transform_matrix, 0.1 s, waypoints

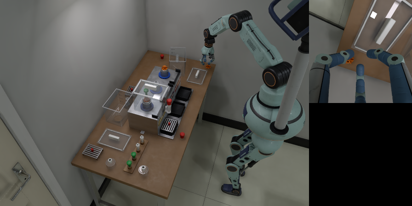R 435 -418 823, 1 1 -100, 100 -8 1, 30, tips 0 -23 146, 20 11 146, -21 11 146. Base. Camera 188 1232 2078, 26 -64 -72, -93 -36 -2
matrix: 0.078 0.997 0.007 0.435 0.997 -0.078 0.008 -0.418 0.008 0.006 -1.000 0.823; gripper: 0.030; thumb: 0.000 -0.023 0.146; index: 0.020 0.011 0.146; middle: -0.021 0.011 0.146
base: 0.000 0.000 0.000

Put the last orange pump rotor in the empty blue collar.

matrix: 0.093 0.996 -0.003 0.426 0.996 -0.093 -0.002 -0.491 -0.002 -0.002 -1.000 0.793; index: 0.019 0.011 0.146
